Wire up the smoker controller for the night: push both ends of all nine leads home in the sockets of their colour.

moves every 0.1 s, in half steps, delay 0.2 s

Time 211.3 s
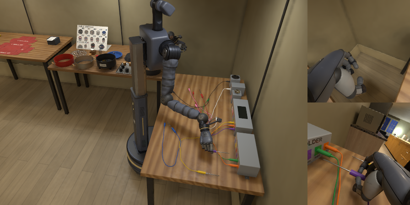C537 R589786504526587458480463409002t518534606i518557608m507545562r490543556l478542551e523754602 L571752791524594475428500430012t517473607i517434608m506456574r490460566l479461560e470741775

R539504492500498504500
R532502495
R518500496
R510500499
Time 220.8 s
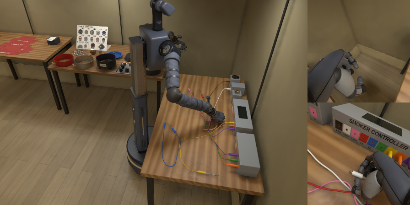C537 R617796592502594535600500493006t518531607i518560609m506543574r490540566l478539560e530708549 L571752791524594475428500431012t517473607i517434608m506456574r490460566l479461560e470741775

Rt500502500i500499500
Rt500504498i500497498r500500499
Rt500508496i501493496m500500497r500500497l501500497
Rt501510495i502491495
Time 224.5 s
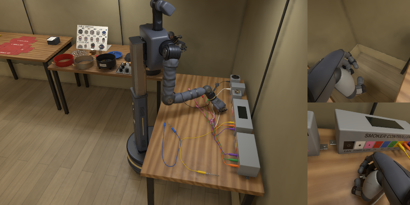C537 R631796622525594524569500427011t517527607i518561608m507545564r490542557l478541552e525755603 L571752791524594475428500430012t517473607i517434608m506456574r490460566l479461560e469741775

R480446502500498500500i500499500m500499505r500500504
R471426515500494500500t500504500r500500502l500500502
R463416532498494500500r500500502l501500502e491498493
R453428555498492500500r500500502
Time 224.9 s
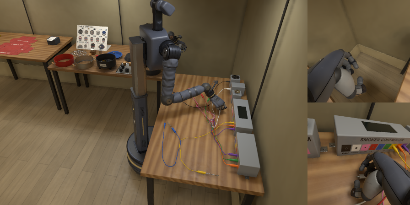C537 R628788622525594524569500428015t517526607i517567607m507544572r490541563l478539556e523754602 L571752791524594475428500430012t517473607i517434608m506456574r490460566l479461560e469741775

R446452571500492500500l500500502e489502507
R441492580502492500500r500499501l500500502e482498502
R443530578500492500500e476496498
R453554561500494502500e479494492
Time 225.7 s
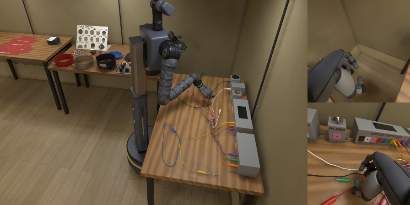C537 R608783646522594526576500435012t517528606i517566608m507544574r490540566l479539559e515753601 L571752791524594475428500431012t517473607i517434608m506456574r490460566l479461560e470741775

hold
hold
hold
R506500503500494500500
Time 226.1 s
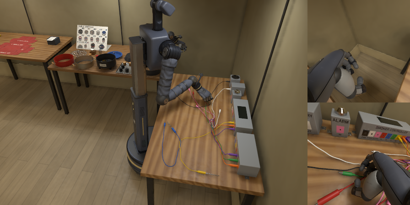C537 R607789648522594526577500436012t517528606i517566608m507544574r490540566l479539559e514752601 L571752791524594475428500431012t517473607i517434608m506456574r490460566l479461560e470741775

R513504507500488500500
R519510510500478500500
R521518514502472500500
R517524510502474500500
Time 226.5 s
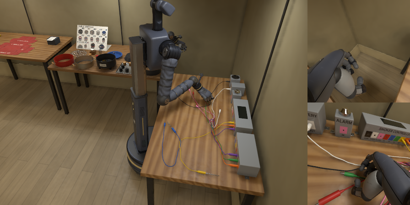C537 R609789649520594527581500441012t517528606i517566608m507544574r490540566l479539559e516752599 L571752791524594475428500431012t517473607i517434608m506456574r490460566l479461560e470741775

R511526505500480500500
R504520504500490500500
R500514502
hold
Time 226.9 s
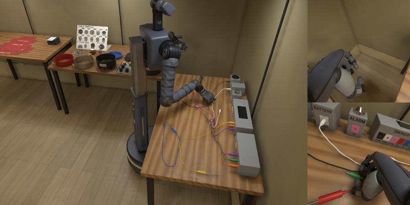C537 R612795651515594531590500456012t517528606i517566608m507544574r490540566l479539559e521751594 L571752791524594475428500431012t517473607i517434608m506456574r490460566l479461560e469741775

R500502500500500500500
hold
hold
hold
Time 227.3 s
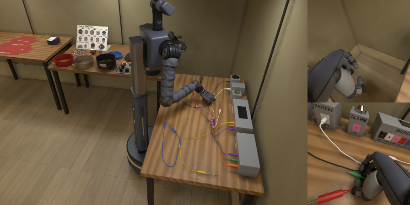C537 R612796651515594531590500457012t517528606i518566607m507544574r490540566l479539559e521751594 L571752791524594475428500431012t517473607i517434608m506456574r490460566l479461560e470741775

Rt500505500i500495501
hold
hold
Ri501495500
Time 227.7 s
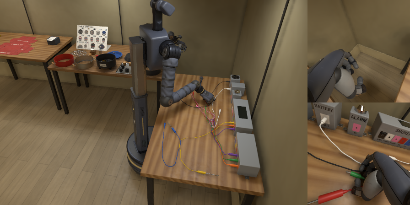C537 R612796651515594531590500457008t517531607i518564608m507544574r490540566l479539559e521751594 L571752791524594475428500431012t517473607i517434608m506456574r490460566l479461560e470741775

Rt500501500i501495500
Rt500502500i501495500
Rt500497500i500495500
Rt500497500i500495500
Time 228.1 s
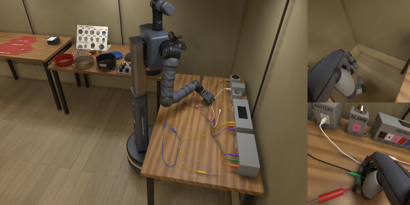C537 R612796651515594531590500457003t517533607i519559608m507544574r490540566l479539559e521751594 L571752791524594475428500431012t517473607i517434608m506456574r490460566l479461560e470741775

Rt500501499i500498499
Rt501507498i501497498m500500498r500500498l500501498
Rt501510496i501494496m500500497r500500497l501500497
Rm500500497r500500497l501501497
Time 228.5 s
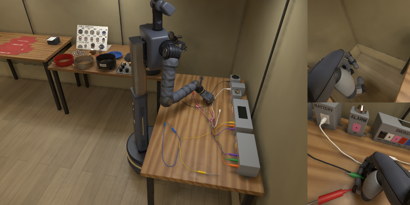C537 R612796651515594531590500457002t517532606i519555608m507544574r490540566l479539559e521751594 L571752791524594475428500431012t517473607i517434608m506456574r490460566l479461560e470741775

Rt501509496i502492496m500500497r500500497l501501498
Rm500500497r500500497l500500498
Rt500509496m500500497r500500497l500500498
Ri500491495m500500497r500500497l500500498
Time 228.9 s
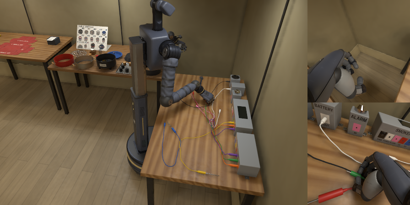C537 R612796651515594531590500457000t518534606i520556608m507544570r490540562l479540556e521751594 L571752791524594475428500431012t517473607i517434608m506456574r490460566l479461560e470741775

hold
R500502500m500500497r500501497l500501498
hold
R500498500t501513493i503488493m500501498
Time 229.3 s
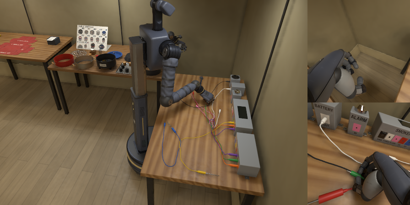C537 R612796651515594531590500457000t518534606i519556608m507544566r490540559l479540553e521751594 L571752791524594475428500430012t517473607i517434608m506456574r490460566l479461560e470741775

R500492498t501515492i503486491m500501498r499501499l500501499
R499476494500504498500e502500496
R499458486498514496500t501515492r500501499e494502505
R499444472495528494500r500502499e484506520
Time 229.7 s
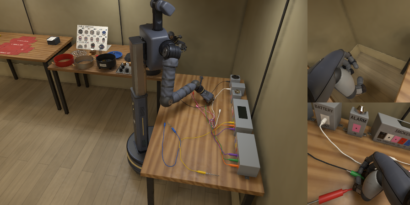C537 R612794651515594531590500456000t518535606i519556608m507545563r490542557l478541552e521751593 L571752791524594475428500430012t517473607i517434608m506456574r490460566l479461560e470741775

R499438448491542491500e477508530
R499442426489550489500e475508530
R500456410487554491500e479506528
R501470400485556491500e486506527
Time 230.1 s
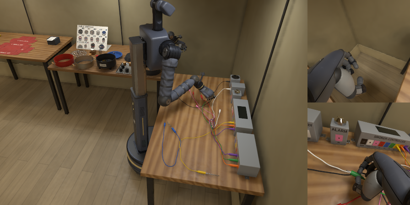C537 R612782642527594521576493436000t518535606i519556608m507545563r490543556l478542551e518752597 L571752791524594475428500431012t517473607i517434608m506456574r490460566l479461560e470741775

R502484395485558493500e501506516
R504494395483558494500e517506506
R506500395484556496500e530504499
R506508395484556497500e535506507
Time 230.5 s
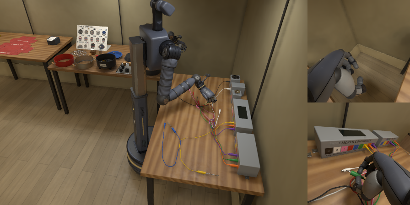C537 R612776619537593498542481411000t518535606i519556608m507545563r490543556l478542551e515753602 L571752791524594475428500431012t517473607i517434608m506456574r490460566l479461560e470741775

R507518397482556500500e538508517
R507524407484552501500e544510520
R513528424486546503500e548508520
R515530446490534503500
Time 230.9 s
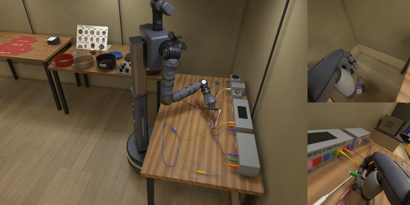C537 R613779595531590471502469405000t518535606i519556608m507545563r490543556l478542551e522754603 L571752791524594475428500430012t517473607i517434608m506456574r490460566l479461560e470741775

R519528468494522501500
R515520485496512500500
R508508495
hold
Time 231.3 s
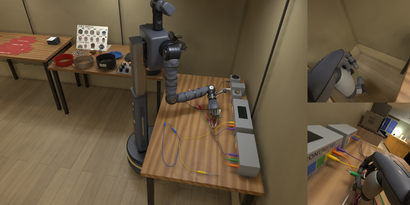C537 R616785584522589459481463409000t518535606i519556608m507545563r490543556l478542551e531756607 L571752791524594475428500430012t517473607i517434608m506456574r490460566l479461560e470741775

hold
R512502497500498500500
R526504496
R541504492500496502500
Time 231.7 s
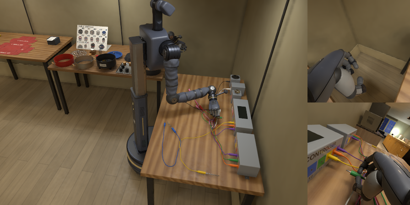C537 R617785584522588459480463409000t518535606i519556608m507545563r490543556l478542551e533756608 L571752791524594475428500431012t517473607i517434608m506456574r490460566l479461560e470741775

R553506491500494502500
R551504491
R541502492500496500500
R528500493
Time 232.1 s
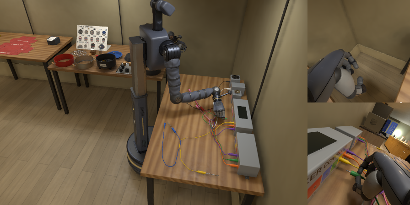C537 R627787582522589459483462409000t518535606i519556608m507545563r490543556l478542551e540755608 L571752791524594475428500430012t517473607i517434608m506456574r490460566l479461560e470741775

R516500497
R510498497
R508498499
R508500499
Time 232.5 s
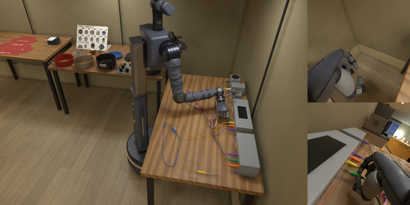C537 R632787581522589460485462409000t518535606i519556608m507545563r490543556l478542551e546754608 L571752791524594475428500430012t517473607i517434608m506456574r490460566l479461560e470741775

R508502499
R508500497
R508498497
hold
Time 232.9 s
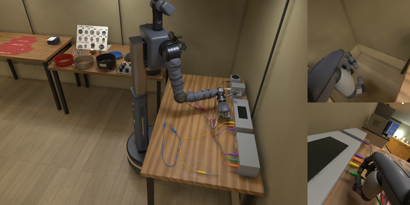C537 R634787581522589460485462409000t518535606i519556608m507545563r490543556l478542551e547754608 L571752791524594475428500431012t517473607i517434608m506456574r490460566l479461560e470741775

hold
R504500502t502518489i504483488
R506500503t503525483i505477482
R508500501t504525482i506476481
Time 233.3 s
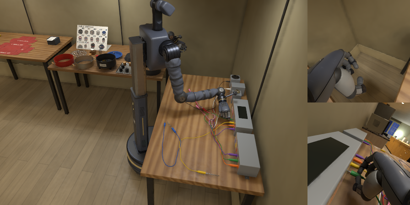C537 R634787580522589460485462409000t518535606i519556608m507545563r490543556l478542551e548754608 L571752791524594475428500431012t517473607i517434608m506456574r490460566l479461560e470741775

R512500499t503526482i506476480
R518500498i506475480
R520500498
R522498498
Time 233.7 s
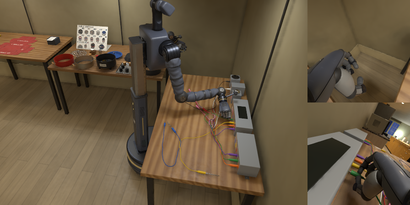C537 R636787581522589460484462409000t518536607i518556609m507545563r490543556l478542551e549754609 L571752791524594475428500431012t517473607i517434608m506456574r490460566l479461560e470741775

R524498498
R526498500
R524498500
hold
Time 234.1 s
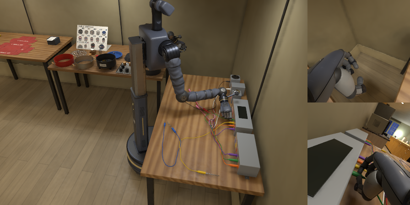C537 R638787580522589460484462409000t515537606i518556609m507545563r490543556l478542551e551753609 L570751791524594475428500431012t517473607i517434608m506456574r490460566l479461560e470741775

hold
hold
R512498501e503498492
R504498502
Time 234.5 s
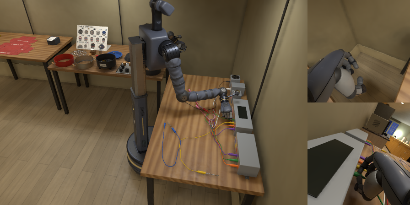C537 R638787580522589459484462409000t515537606i518556609m507545563r490543556l478542551e552753609 L570751791524594475428500431012t517473607i517434608m506456574r490460566l479461560e470741775

R500498502
R496498502
hold
R498500504
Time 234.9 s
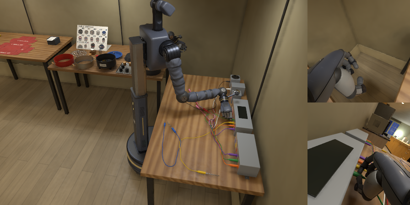C537 R638787580523589460484462409000t515537607i518556609m507545563r490543556l478542551e551753608 L571752791524594475428500430012t517473607i517434608m506456574r490460566l479461560e470741775

hold
hold
Rt502514492i503485491
R500500502t499500500i500499500
R502500502t500498500i500501500
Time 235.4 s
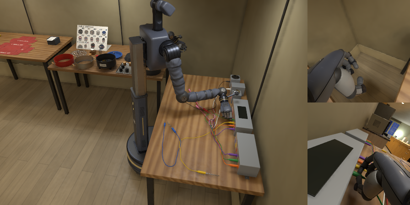C537 R638787580523589460484462409000t516537607i518556609m507545563r490543556l478542551e551753608 L571752791524594475428500430012t517473607i517434608m506456574r490460566l479461560e470741775

Rt500497500i500503500
Rt500496499i500504499
R500500500t500493500i499508499m500499503r500499502l500499501
R494492503t501494501i499508499m500499507r500498505l500500503
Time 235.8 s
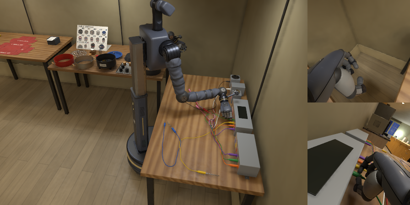C537 R638787580523589460485462409003t516534607i518559610m507545563r490543556l478542551e551753608 L571752791524594475428500430012t517473607i517434608m506456574r490460566l479461560e470741775

R489484507t501497500i499504499m500498507r500499504l500499504
R485474511506490499500m499500506r500497504
R483466514512476499500m499500505r500498504l501498504
R479466512516464501500t501500500
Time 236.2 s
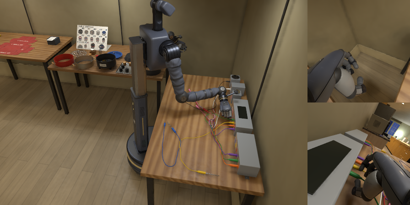C537 R636784582523589461486463408012t517528607i517566608m507543570r490542560l478541555e550753608 L571752791524594475428500430012t517473607i517434608m506456574r490460566l479461560e470741775

R477470510520454500500m500500502r500500502l501499503e432494442
R477472512522446502500r500500502e429484432
R477474514522444504500e433476432
R475478516523444506500l500500501e439470431
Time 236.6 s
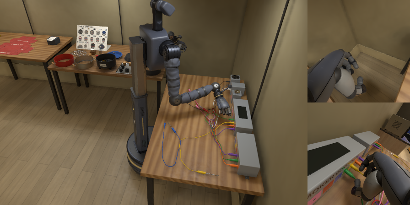C537 R632777585532593481514476404012t517528607i517566608m506543574r490540564l479539558e538754600 L571752791524594475428500431012t517473607i517434608m506456574r490460566l479461560e470741775

R474482521521444508500r500501501e445464431
R472484523519444508500e453458430
R472488525517444510500e459450429
R470494525513442511500e467444431
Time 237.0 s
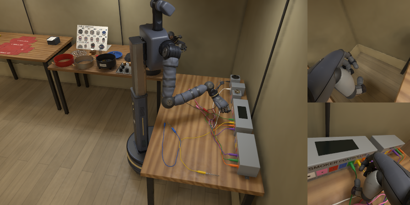C537 R626773591529595510555492417012t517528607i517566608m506543574r490540566l478539560e524747585 L571752791524594475428500431012t517473607i517434608m506456574r490460566l479461560e470741775

R470498527511442509500e474440434
R469502529509442509500
R469504531509442507500
R469510531507442505500
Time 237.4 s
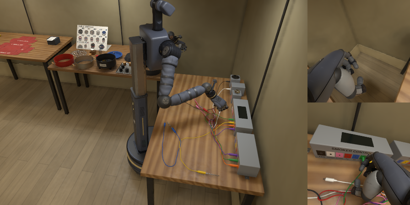C537 R619771597513595528586504449012t517528607i517566608m506543574r490540566l478539560e517735570 L571752791524594475428500431012t517473607i517434608m506456574r490460566l479461560e470741775

R469516531504440504500
R469524529502440500500
R471528529502440498500
R472534527504440496500
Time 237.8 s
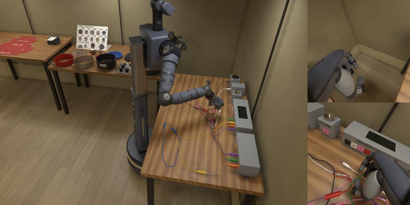C537 R612774605495594533599508492012t517528607i517566608m506543574r490540566l478539560e516721557 L571752791524594475428500431012t517473607i517434608m506456574r490460566l479461560e470741775

R476540524505442493500
R482540518505450493500
R487534511503458494500
R493528509504468496500
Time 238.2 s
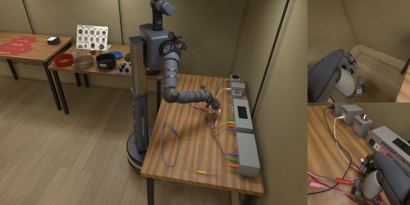C537 R605782610484594531593504536012t517528607i517566608m506543574r490540566l478539560e525709549 L571752791524594475428500430012t517473607i517434608m506456574r490460566l479461560e470741775

R495524507504476496500
R496514502
hold
hold
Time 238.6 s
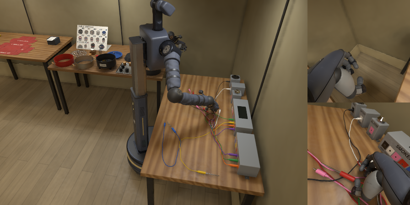C537 R604788612481594529583500556012t517528607i517566608m506543574r490540566l478539560e531708549 L571752791524594475428500430012t517473607i517434608m506456574r490460566l479461560e470741775

R491504509500504500500
R481510516498508500500
R479524516498512502500
R485534513500512500500
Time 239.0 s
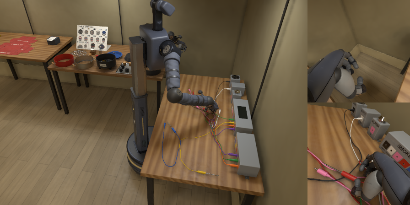C537 R602789613482594529584500554012t517528607i517566608m506543574r490540566l478539560e530709549 L571752791524594475428500431012t517473607i517434608m506456574r490460566l479461560e470741775

R493528509500508500500
R498518504
R500508500
hold
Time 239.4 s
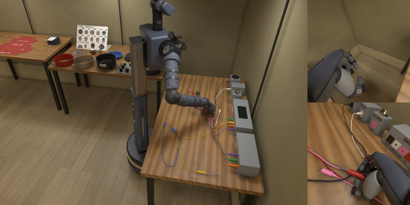C537 R600795616483594530588501548012t517528607i517566608m506543574r490540566l478539560e528712551 L571752791524594475428500430012t517473607i517434608m506456574r490460566l479461560e470741775

hold
hold
Ri500499500
Rt500505500i501495500
